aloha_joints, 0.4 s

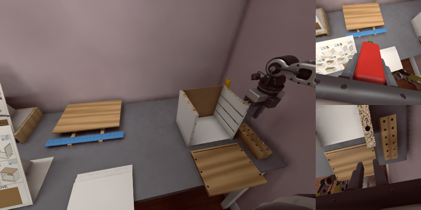R joints 80 97 -88 95 -90 82 11, 319 -550 978, 0 0 -100, -22 -97 0, 22. L joints 122 76 -94 108 -71 78 -5, 447 295 1213, 43 -37 -82, -65 -76 0, 42. Torso joints 468. Base. Head -25 39. Camera 118 -36 1353, 71 -33 -63, -42 -91 0
[2.126, 1.320, -1.649, 1.876, -1.232, 1.364, -0.091, 0.38, 1.397, 1.694, -1.535, 1.660, -1.562, 1.429, 0.192, 0.20, 0.468, 0.000, 0.000, 0.000, -0.436, 0.675]

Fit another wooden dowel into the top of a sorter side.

[2.129, 1.319, -1.646, 1.874, -1.231, 1.367, -0.090, 0.29, 1.333, 1.763, -1.780, 1.493, -1.485, 1.132, -0.064, 0.20, 0.467, 0.000, 0.000, 0.000, -0.438, 0.675]
